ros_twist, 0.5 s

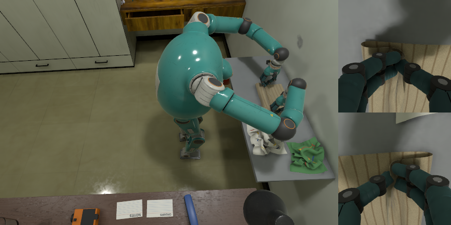R 467 -157 870, -1 0 -100, -100 0 1, 0, tips 0 -9 145, 12 5 146, -12 5 146. L 465 56 871, 0 -2 -100, 100 1 0, 0, tips 0 9 145, 12 0 145, -12 -3 147. Base. Camera -124 -741 1840, -3 53 -85, 100 -2 -5

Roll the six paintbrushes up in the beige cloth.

right_twist: {linear: {x: 0.003, y: 0.000, z: -0.004}, angular: {x: 0.00, y: 0.00, z: 0.00}}
right_gripper: {position: 0.000}
right_thumb: {thumb_x: 0.000, thumb_y: 0.000, thumb_z: 0.000}
right_index: {index_x: 0.000, index_y: 0.000, index_z: 0.000}
right_middle: {middle_x: 0.000, middle_y: 0.000, middle_z: 0.000}
left_twist: {linear: {x: 0.002, y: 0.000, z: -0.004}, angular: {x: 0.00, y: 0.00, z: 0.00}}
left_gripper: {position: 0.000}
left_thumb: {thumb_x: 0.000, thumb_y: 0.000, thumb_z: 0.000}
left_index: {index_x: 0.000, index_y: 0.000, index_z: 0.000}
left_middle: {middle_x: 0.000, middle_y: 0.000, middle_z: 0.000}
cmd_vel: {linear: {x: 0.000, y: 0.000}, angular: {z: 0.000}}
